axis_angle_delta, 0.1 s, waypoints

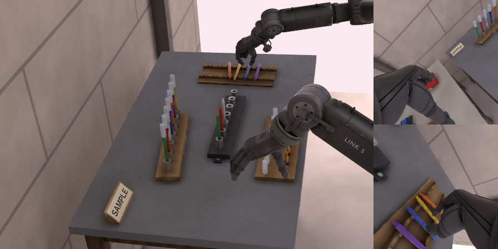R 535 -474 865, -1 -26 -97, 100 -3 0, 9, tips 13 24 104, 13 55 105, 5 36 62, -8 34 55, -18 34 49. L 363 436 1117, 0 0 -100, -100 0 0, 81, tips 13 10 103, 18 -89 104, 3 -90 105, -11 -90 102, -24 -88 86. Base. Camera 217 1435 1929, 23 -80 -56, -97 -22 -9

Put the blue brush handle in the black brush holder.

right position: 0.0 0.0 -2.6; rotation: 0.73 -0.27 -0.62 0.2; gripper: 1.0; thumb: 0.0 -0.1 0.0; index: -0.1 0.0 0.0; middle: 0.0 0.0 0.0; ring: 0.0 0.0 0.0; little: 0.0 0.0 0.0
left position: 0.0 0.0 0.0
base: 0.0 0.0 0.0
